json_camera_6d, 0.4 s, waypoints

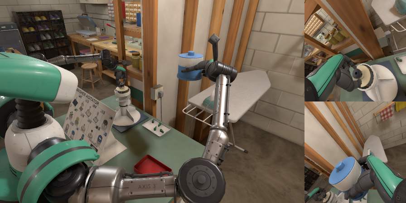R 173 -142 755, -60 -4 80, 76 -31 57, 91, tips 14 -11 123, 21 96 126, 4 95 126, -13 93 122, -28 94 107. L -193 -113 1132, -1 86 50, -41 45 -79, 23, tips 14 -20 124, 15 -73 126, 6 -44 63, -10 -42 56, -22 -41 51. Base. Camera 738, 0 -87 -50
{"right": {"position": [0.173, -0.142, 0.755], "rotation": [-0.222, -0.952, -0.212, 0.765, -0.305, 0.567], "gripper": 0.091, "thumb": [0.014, -0.011, 0.123], "index": [0.021, 0.096, 0.126], "middle": [0.004, 0.095, 0.126], "ring": [-0.013, 0.093, 0.122], "little": [-0.028, 0.094, 0.107]}, "left": {"position": [-0.193, -0.113, 1.132], "rotation": [0.911, 0.218, -0.350, -0.412, 0.454, -0.790], "gripper": 0.023, "thumb": [0.014, -0.020, 0.124], "index": [0.015, -0.073, 0.126], "middle": [0.006, -0.044, 0.063], "ring": [-0.010, -0.042, 0.056], "little": [-0.022, -0.041, 0.051]}, "base": [0.000, 0.000, 0.000]}

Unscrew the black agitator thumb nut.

{"right": {"position": [0.173, -0.143, 0.755], "rotation": [-0.222, -0.952, -0.213, 0.765, -0.305, 0.567], "gripper": 0.076, "thumb": [0.016, 0.024, 0.127], "index": [0.020, 0.076, 0.127], "middle": [0.004, 0.083, 0.126], "ring": [-0.012, 0.089, 0.123], "little": [-0.028, 0.095, 0.107]}, "left": {"position": [-0.194, -0.115, 1.133], "rotation": [0.330, 0.475, -0.815, -0.944, 0.159, -0.289], "gripper": 0.023, "thumb": [0.014, -0.020, 0.124], "index": [0.015, -0.073, 0.126], "middle": [0.006, -0.043, 0.073], "ring": [-0.010, -0.041, 0.062], "little": [-0.021, -0.039, 0.056]}, "base": [0.000, 0.000, 0.000]}
